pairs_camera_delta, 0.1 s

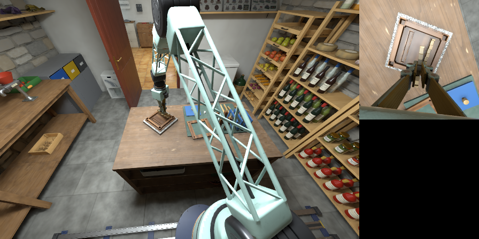R -143 -72 1063, 1 69 73, 48 -64 60, 11. Base. Head -5 47. Camera 1707, 0 -69 -73

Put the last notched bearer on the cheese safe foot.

position x=-47 y=+26 z=+0 rotation rx=+0.0 ry=+4.8 rz=+5.8 grip=-11 | base forward=+0 left=+0 turn_left=+0.0 | head pan=-0.1 tilt=+0.0
